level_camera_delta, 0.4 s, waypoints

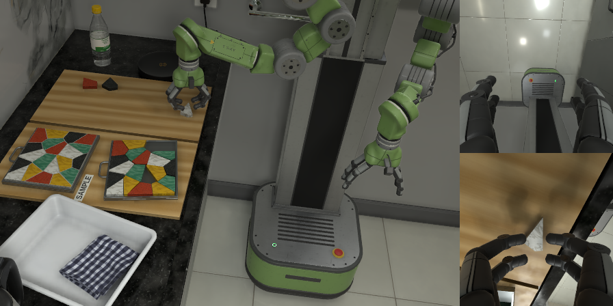R -70 938 1277, 0 100 0, 97 0 25, 27, tips 18 -22 131, 18 22 130, -18 22 130, -18 -22 130. L 461 952 981, 0 100 0, -99 0 11, 126, tips 18 74 147, 18 -74 147, -18 -74 147, -18 74 147. Base. Camera 978, 4 66 75, 100 -7 0

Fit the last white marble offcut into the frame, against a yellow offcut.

R499518501500500500499t500500500i500500500m500500500r500500500 L500500500500500500500 B500500500
